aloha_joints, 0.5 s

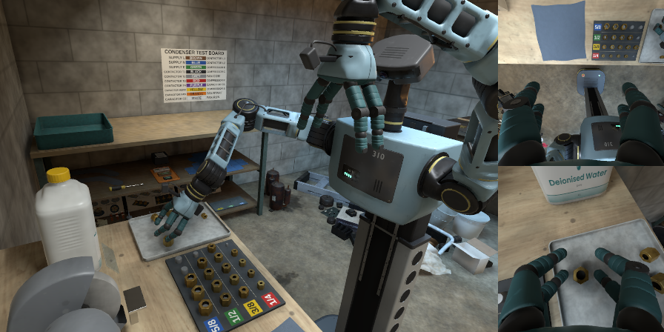R joints 105 45 -123 96 -125 55 -6, 631 -264 58, 62 -17 -77, -26 -96 0, 38, tips 19 -27 131, 19 27 131, -19 28 131, -19 -27 131. L joints 156 15 -132 59 -30 111 -59, 443 158 452, 0 0 -100, 0 -100 0, 112, tips 19 66 131, 19 -66 131, -19 -66 131, -19 66 131. Torso joints 713. Base. Camera 819 489 581, -49 -78 -38, -86 52 5
[2.723, 0.265, -2.311, 1.037, -0.519, 1.943, -1.028, 1.00, 0.019, 0.066, 0.131, 0.019, -0.066, 0.131, -0.019, -0.066, 0.131, -0.019, 0.066, 0.131, 1.838, 0.781, -2.145, 1.682, -2.177, 0.959, -0.103, 0.34, 0.019, -0.027, 0.131, 0.019, 0.027, 0.131, -0.019, 0.028, 0.131, -0.019, -0.027, 0.131, 0.713, 0.000, 0.000, 0.000]

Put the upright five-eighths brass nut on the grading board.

[2.724, 0.266, -2.311, 1.039, -0.519, 1.943, -1.028, 1.00, 0.019, 0.066, 0.131, 0.019, -0.066, 0.131, -0.019, -0.066, 0.131, -0.019, 0.066, 0.131, 1.795, 0.768, -2.151, 1.661, -2.219, 0.934, -0.070, 0.21, 0.019, -0.020, 0.131, 0.019, 0.021, 0.131, -0.019, 0.021, 0.131, -0.019, -0.021, 0.131, 0.713, 0.000, 0.000, 0.000]
